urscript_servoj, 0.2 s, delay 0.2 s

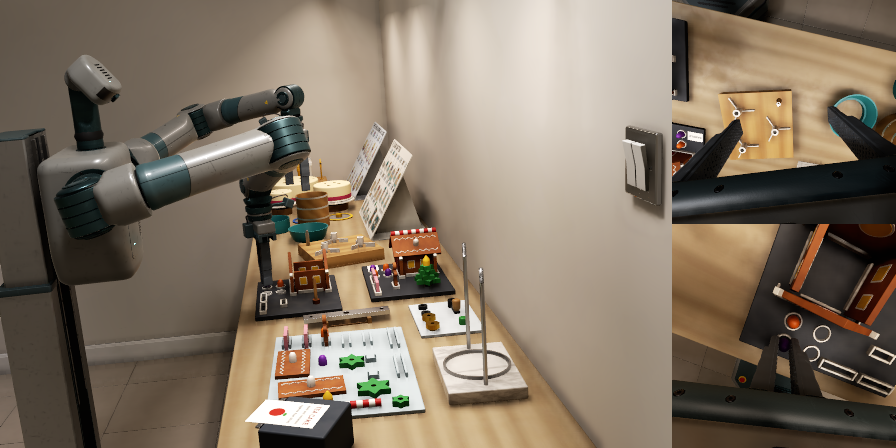R joints 104 -3 -111 109 -83 66 96, 427 118 39, 0 0 -100, 21 -98 0, 16. L joints 115 65 -101 101 -78 99 -128, 553 451 226, 0 0 -100, -28 96 0, 128. Torso joints 608. Base. Camera 411 -1873 643, 10 97 -23, 99 -13 -8
servoj([1.8111, -0.0479, -1.9300, 1.9040, -1.4547, 1.1470, 1.6733]) # right
rq_move(223) # right
servoj([2.0056, 1.1408, -1.7645, 1.7614, -1.3557, 1.7338, -2.2391]) # left
rq_move(0) # left
set_torso([0.608])
set_base([0.000, 0.000, 0.0000])

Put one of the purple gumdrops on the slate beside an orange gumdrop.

servoj([1.7993, -0.0509, -1.9412, 1.9010, -1.4704, 1.1392, 1.6776]) # right
rq_move(226) # right
set_base([0.000, 0.000, 0.0006])
